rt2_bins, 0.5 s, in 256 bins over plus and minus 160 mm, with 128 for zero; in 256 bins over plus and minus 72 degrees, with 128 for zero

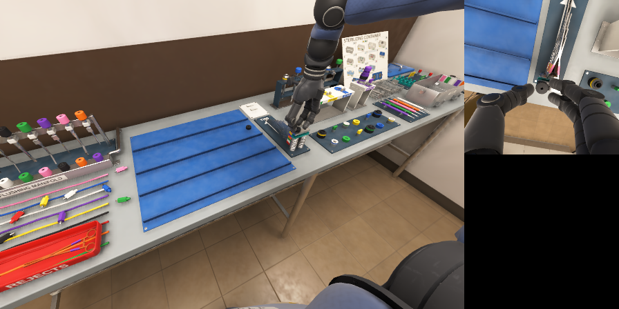R 629 -404 132, 0 0 -100, 36 -93 0, 26, tips 0 -25 177, 15 23 178, -15 24 178. Base. Head -14 44. Camera 134 -27 537, 69 -17 -70, -24 -97 0

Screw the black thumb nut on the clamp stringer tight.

0 128 128 121 128 127 164 211 128 128 128 128 128 128 128 128 128 128 128 128 128 128
